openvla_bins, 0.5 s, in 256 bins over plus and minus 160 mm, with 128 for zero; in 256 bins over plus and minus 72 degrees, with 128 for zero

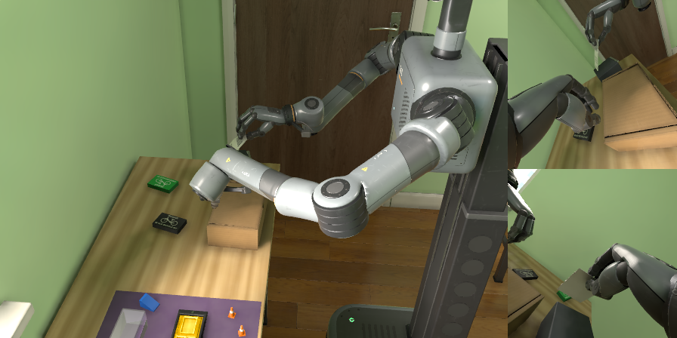R -32 -102 1557, -70 63 34, -70 -54 -46, 0, tips 17 41 122, 24 53 123, 6 54 124, -13 50 121. L -108 84 1389, -3 67 74, 15 74 -66, 9, tips 16 -34 123, 25 -59 125, 6 -59 125, -14 -60 121. Base. Camera 995, 0 -82 -57

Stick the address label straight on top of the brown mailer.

124 181 55 128 142 138 0 128 128 128 128 128 128 128 128 128 128 128 128 128 128 128 128 128 128 23 128 128 128 128 128 128 128 128 128 128 128 128 128 128 128
